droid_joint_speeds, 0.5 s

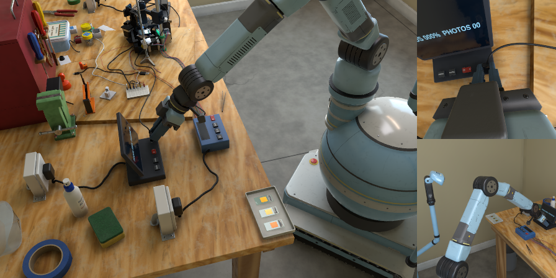R joints -74 37 -19 96 -3 10 21, 599 697 47, 46 45 -76, 70 -71 0, 15. Camera -33 1338 904, 39 -58 -71, -85 -52 -4

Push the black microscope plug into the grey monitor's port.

[0.00, 0.03, 0.00, 0.01, 0.00, -0.04, 0.00, 1.00]
